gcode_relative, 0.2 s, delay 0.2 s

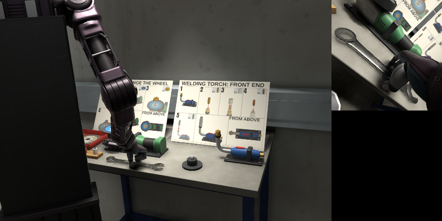R 151 -301 -3, 0 0 -100, 76 -65 0, 9, tips 14 24 90, 15 54 91, 6 36 57, -8 34 51, -18 33 46. Base. Camera -940 -122 550, 92 -27 -29, -30 -95 -7

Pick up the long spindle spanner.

G91 G1 X0.0 Y0.0 Z4.6 A0.0 B0.0 C0.0 S0.0
